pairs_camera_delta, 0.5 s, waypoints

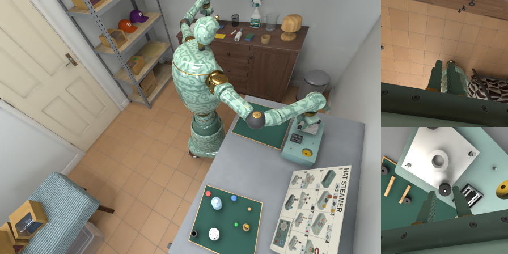R 635 -11 1021, 19 55 82, 30 76 -58, 31. L 161 -979 1648, 18 55 82, 83 35 -42, 11. Base. Camera 1072, -19 -55 -81

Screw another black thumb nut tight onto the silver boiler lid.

R: position x=-24 y=-29 z=+12 rotation rx=-3.3 ry=-9.3 rz=-14.1 grip=+11 | L: position x=+0 y=+0 z=+0 | base forward=+0 left=+0 turn_left=+0.0
